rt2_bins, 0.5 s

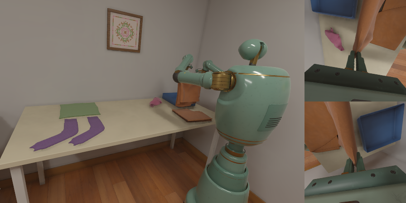R 610 -114 293, 26 0 -96, 96 2 26, 8. L 601 133 324, 28 1 -96, -96 -2 -28, 7. Base. Camera -586 971 564, 85 -41 -31, -40 -91 11

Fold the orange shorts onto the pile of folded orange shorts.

0 169 131 125 130 101 126 240 167 130 126 129 101 126 242 128 128 128
